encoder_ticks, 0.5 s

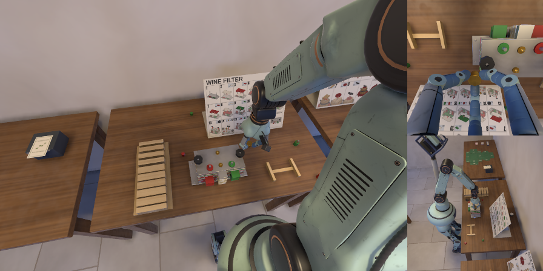R joints 6 11 131 0 33 -65, 344 -37 192, -1 -1 -100, 51 86 -1, 19, tips 0 -18 145, 15 8 146, -15 8 145. Torso joints 314. Base. Head -10 56. Camera 39 198 754, 55 -10 -83, -17 -98 0
2112,2171,3543,2044,2426,1308,19,0,-18,145,15,8,146,-15,8,145,314,0,0,2048,1934,2686

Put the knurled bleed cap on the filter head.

1926,2163,3609,2029,2367,1502,4,0,-6,140,-2,-1,136,2,0,136,314,0,0,2048,1934,2686
